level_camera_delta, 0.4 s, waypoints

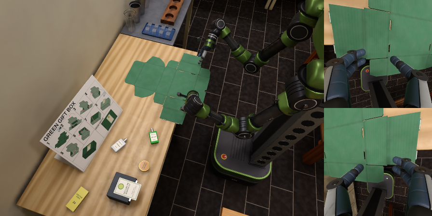R 293 1146 1100, -32 93 -18, 23 27 94, 66, tips 0 -42 146, 12 41 147, -12 41 146. L 175 1149 743, -15 93 34, 36 -27 89, 56, tips 0 37 145, 12 -36 146, -12 -36 147. Base. Camera 2089, 2 85 52, 100 -3 0

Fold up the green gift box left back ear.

R468515419521502493509t500496500i500505500m500504500 L436485505510499497499t500500501i500501501m500501500
